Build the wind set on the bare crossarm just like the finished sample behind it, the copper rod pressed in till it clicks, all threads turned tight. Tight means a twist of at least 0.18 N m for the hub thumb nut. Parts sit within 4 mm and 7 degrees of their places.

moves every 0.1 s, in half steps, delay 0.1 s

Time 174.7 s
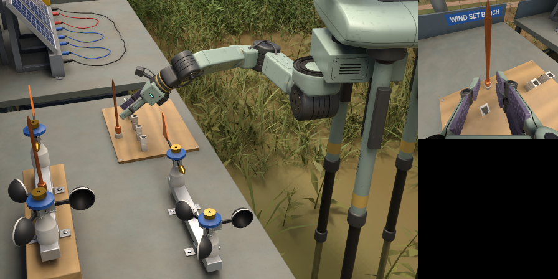C530 R436688619424564509512500599032e547666675

R465530505
R474524504
R482516503
R490506502
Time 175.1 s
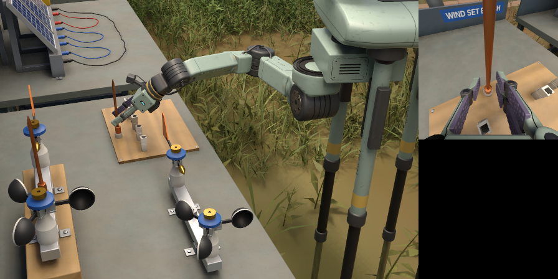C530 R430694619424564509512500599032e542669674

hold
hold
R500500500500500500468
hold
hold
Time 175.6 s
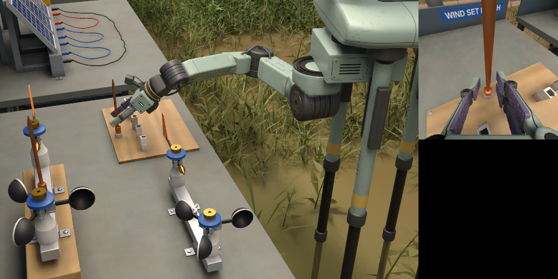C530 R429694619424564509512500599032e542669674

hold
hold
hold
hold
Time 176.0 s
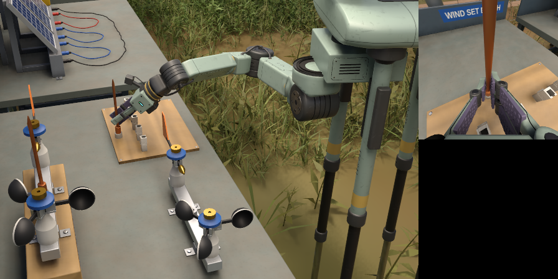C530 R429694619424564509512500599007e542670674

hold
hold
hold
R502494499
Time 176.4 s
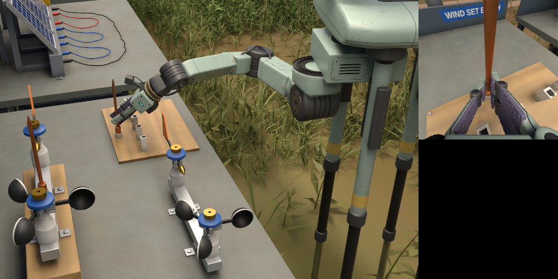C530 R429694620424564509512500599007e542669674

R502484499
R500460500
R500436494
R504422473500498496500
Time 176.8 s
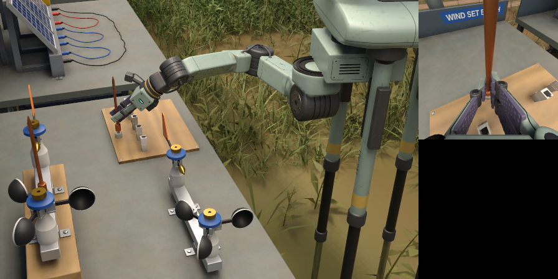C530 R429690619424564509512500599007e541667674

R510418447499494492500
R517434421500492483500
R526450405500490477500
R534464393498488473500
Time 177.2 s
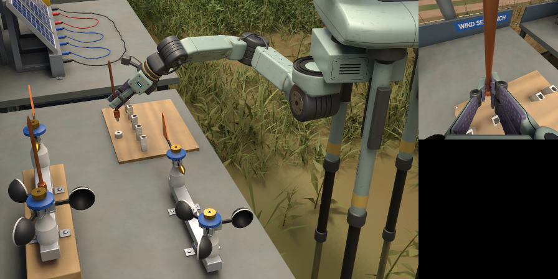C530 R431675610428569506508499600007e534656670

R540474391498488473500
R543482389496486474500
R547490392495486476500
R548492392495486481500
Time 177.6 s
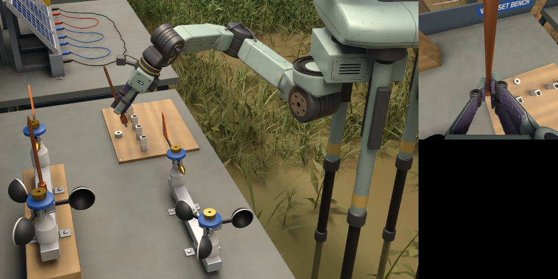C530 R439669587443582500499500600007e521645660

R552496395494486485500
R556500395494486490500
R559502396493486494500
R559502398494486500500
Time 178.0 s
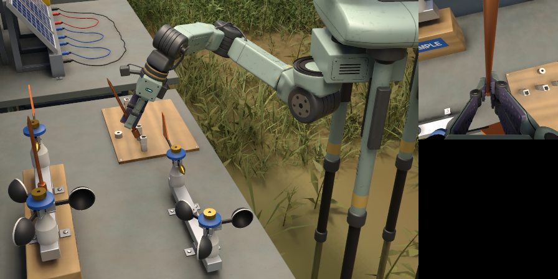C530 R450668564453588491490504599007e511641650

R559504402494488507500
R563506403495488515500
R567508406496488519500
R569510407499488524500
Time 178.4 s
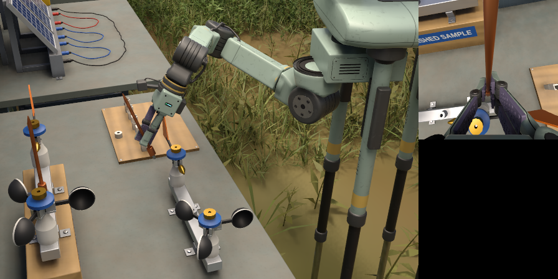C530 R462669543450585484481507598007e505637640

R569514412499490526500
R572518413499492530500e459486411
R571518417499492530500e456500395
R563520429500494523500e465494398
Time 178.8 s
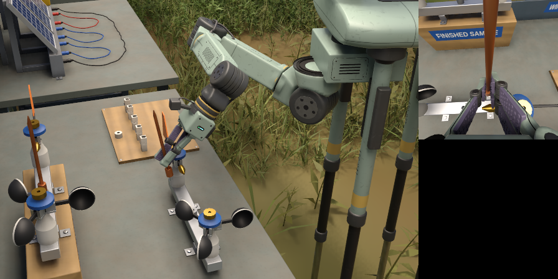C530 R477672524435574479472503596007e498631625

R555520443501494515500
R541520461501496508500
R526520477
R515514488
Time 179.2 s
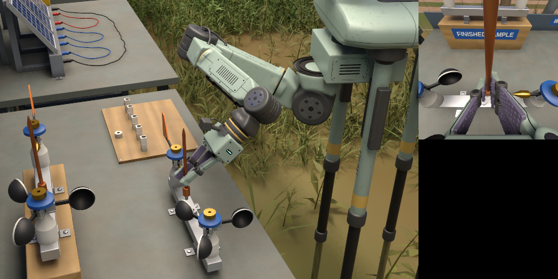C530 R489676511427565477469498595007e493629606

R509508495
hold
hold
hold
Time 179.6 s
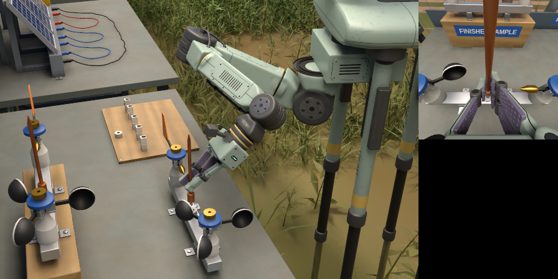C530 R491679510427565477469498595007e492630603

R503508501498500501500
R504518500
R504518500
R503512501
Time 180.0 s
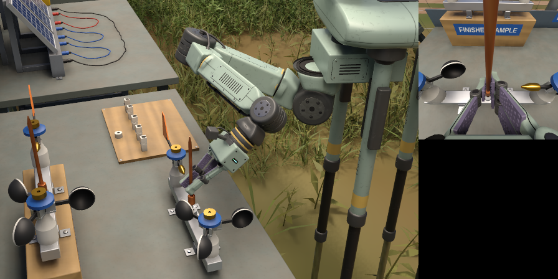C530 R492681510427564476468499595007e492630603

R501512502
R500512500
R500508500
hold
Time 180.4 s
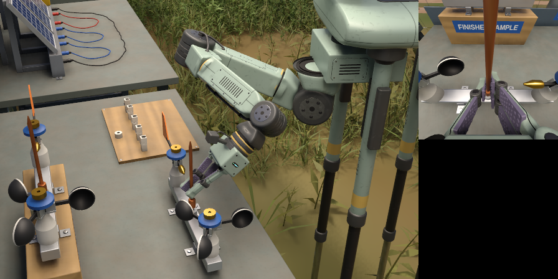C530 R492683510427564476469499595007e491631602

R500500500
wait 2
R500506500
R500514500
R500520500
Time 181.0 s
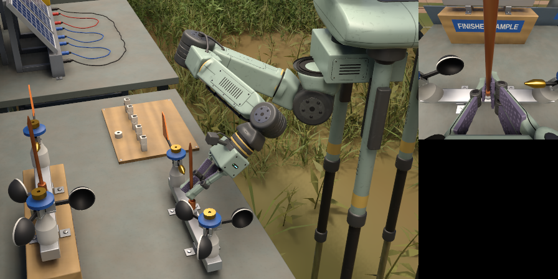C530 R492685510427564476469499595007e491632602

R500520500
R500524500
R500532500
R500536500
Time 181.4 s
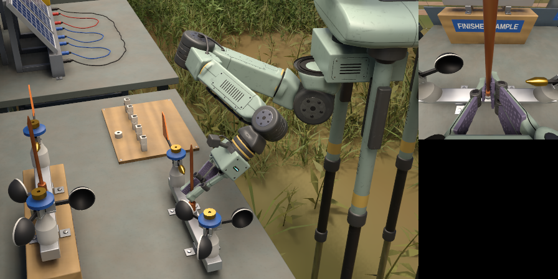C530 R492686510426563476469499595007e491632601

R499538498
R499538498
hold
hold
R499524498
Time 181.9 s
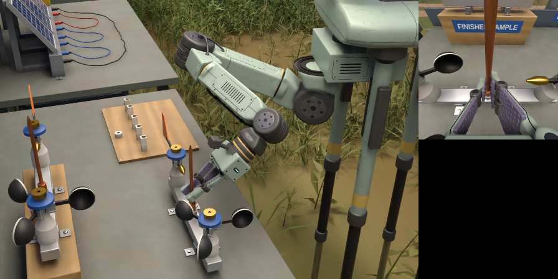C530 R492686510425562476469499595007e490633600

R499512498
R499504498
R499498498
hold
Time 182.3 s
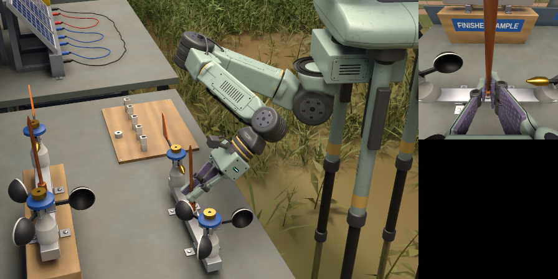C530 R492686510426563476469499595007e491633601

hold
R499500498500500500529
hold
R500502500
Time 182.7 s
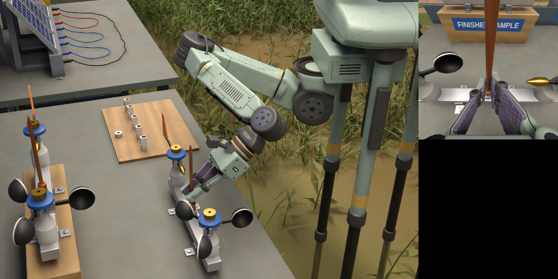C530 R492686510427564476468499595010e491632601

R503502501
R513490506
R527474509500500500540
R537460514500500500540
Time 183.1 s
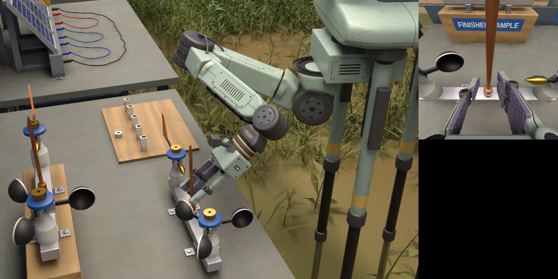C530 R493685511427564476468499595037e491632601

R544452513500500500540
R546444514502500499534
R546440514
R539442513
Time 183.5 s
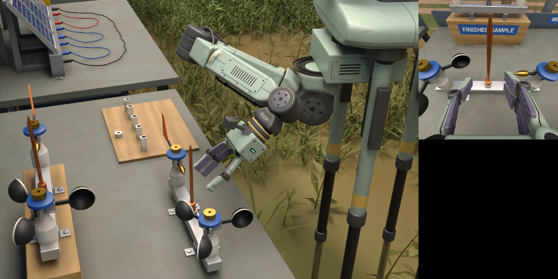C530 R503674514427564476468499595068e493627600

R531452509
R524462506
R519470504
R510484503
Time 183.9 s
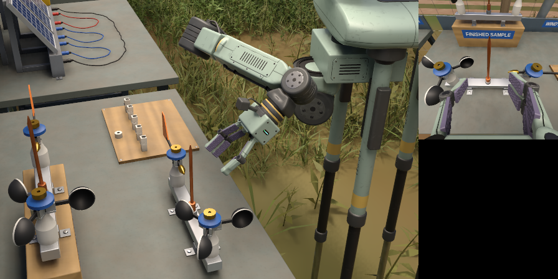C530 R509664516427564477468498595080e495622599

R503494501
hold
hold
hold
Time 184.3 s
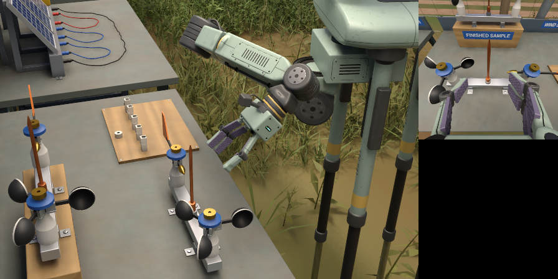C530 R510663516427564477468498595080e496621599

hold
hold
hold
hold
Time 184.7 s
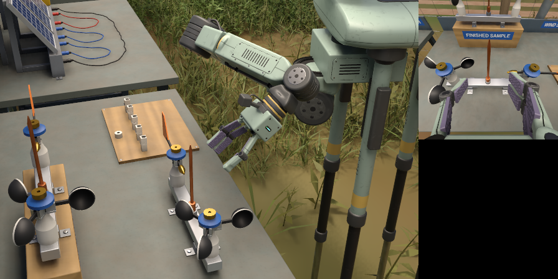C530 R510663516427564477468498595080e496621599

hold
hold
hold
hold
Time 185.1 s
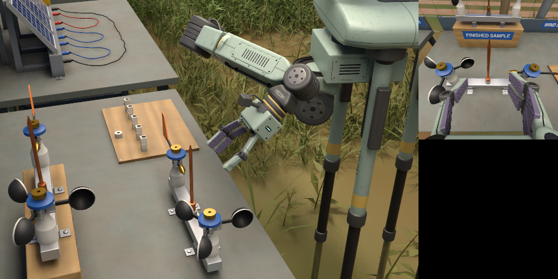C530 R510663516427564477468498595080e496621599

done
